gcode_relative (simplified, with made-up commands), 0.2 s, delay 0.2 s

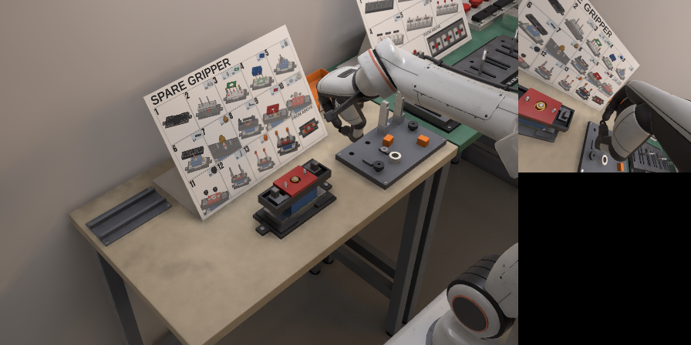R 498 -75 158, 3 -22 -97, 98 -20 7, 1, tips 24 49 155, 26 80 157, 9 63 92, -14 60 82, -30 58 74. Base. Camera -169 690 942, 58 -46 -67, -65 -76 -4

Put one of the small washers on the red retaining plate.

G91 G1 X2.7 Y42.5 Z0.1 A-2.4 B0.4 C3.2 S0.0
